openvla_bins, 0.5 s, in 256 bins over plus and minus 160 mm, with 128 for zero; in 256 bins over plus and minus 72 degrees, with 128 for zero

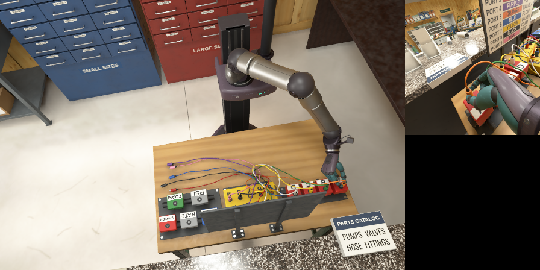R 628 214 1281, 57 81 15, -75 59 -31, 3, tips 15 34 124, 16 60 125, 6 45 65, -10 42 57, -22 42 52. Base. Camera 1408, -12 -50 -86

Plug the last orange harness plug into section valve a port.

128 130 132 126 128 128 0 128 128 128 128 128 128 128 128 128 128 128 128 128 128 128 128 128 128
